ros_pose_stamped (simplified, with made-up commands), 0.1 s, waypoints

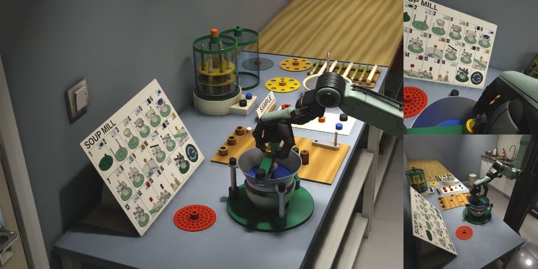R 545 136 167, 13 22 -97, 94 -34 5, 9, tips 23 35 129, 24 74 131, 8 54 76, -13 51 67. Base. Camera -66 1457 1059, 46 -74 -49, -87 -50 -6
pose: {position: {x: 0.5447, y: 0.1358, z: 0.1673}, orientation: {x: -0.811, y: -0.570, z: -0.120, w: 0.054}}
gripper: {position: 0.0094}
thumb: {thumb_x: 0.0225, thumb_y: 0.0354, thumb_z: 0.1287}
index: {index_x: 0.0240, index_y: 0.0737, index_z: 0.1310}
middle: {middle_x: 0.0083, middle_y: 0.0541, middle_z: 0.0757}
ring: {ring_x: -0.0133, ring_y: 0.0513, ring_z: 0.0669}
base: {forward: 0.0000, left: 0.0000, turn_left: 0.000}

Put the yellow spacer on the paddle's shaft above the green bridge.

pose: {position: {x: 0.5445, y: 0.1343, z: 0.2020}, orientation: {x: -0.811, y: -0.569, z: -0.120, w: 0.059}}
gripper: {position: 0.0198}
thumb: {thumb_x: 0.0225, thumb_y: 0.0285, thumb_z: 0.1288}
index: {index_x: 0.0228, index_y: 0.0820, index_z: 0.1304}
middle: {middle_x: 0.0083, middle_y: 0.0531, middle_z: 0.0812}
ring: {ring_x: -0.0133, ring_y: 0.0498, ring_z: 0.0720}
base: {forward: 0.0005, left: 0.0000, turn_left: 0.000}
